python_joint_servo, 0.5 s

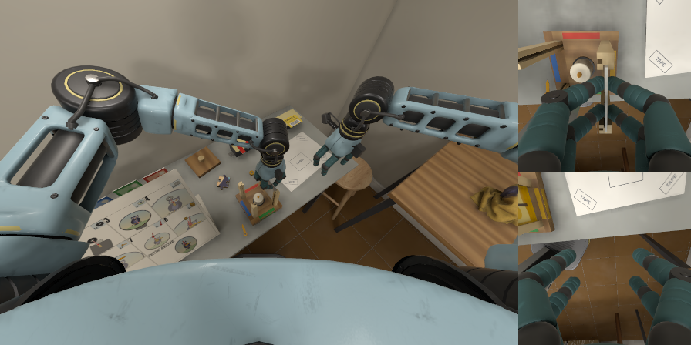R joints 97 61 -103 120 -91 82 -61, 412 -221 225, 0 0 -100, 49 -87 0, 60, tips 19 -38 131, 19 38 131, -19 38 131, -19 -38 131. L joints 94 8 -113 97 -89 68 29, 385 -36 145, -1 0 -100, 52 -86 0, 0, tips 19 8 130, 19 -5 130, -19 -5 131, -19 8 130. Torso joints 787. Base. Head 0 60. Camera 121 -2 670, 50 0 -87, 0 -100 0
right.servo_j([1.694, 1.063, -1.803, 2.092, -1.583, 1.429, -1.061])
right.gripper.move(0.060)
right.move_thumb(0.019, -0.038, 0.131)
right.move_index(0.019, 0.038, 0.131)
right.move_middle(-0.019, 0.038, 0.131)
right.move_ring(-0.019, -0.038, 0.131)
left.servo_j([1.632, 0.133, -1.964, 1.686, -1.548, 1.179, 0.507])
left.gripper.move(0.000)
left.move_thumb(0.019, 0.008, 0.130)
left.move_index(0.019, -0.005, 0.130)
left.move_middle(-0.019, -0.005, 0.131)
left.move_ring(-0.019, 0.008, 0.130)
torso.move(0.787)
base.move(0.000, 0.000, 0.000)
head.move(-0.001, 1.049)

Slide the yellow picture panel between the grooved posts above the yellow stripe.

right.servo_j([1.694, 1.063, -1.803, 2.091, -1.582, 1.429, -1.062])
right.gripper.move(0.061)
right.move_thumb(0.019, -0.039, 0.131)
left.servo_j([1.616, 0.129, -1.977, 1.678, -1.567, 1.162, 0.510])
left.move_thumb(0.019, 0.005, 0.129)
left.move_index(0.019, 0.000, 0.128)
left.move_middle(-0.019, 0.001, 0.129)
left.move_ring(-0.019, 0.003, 0.128)
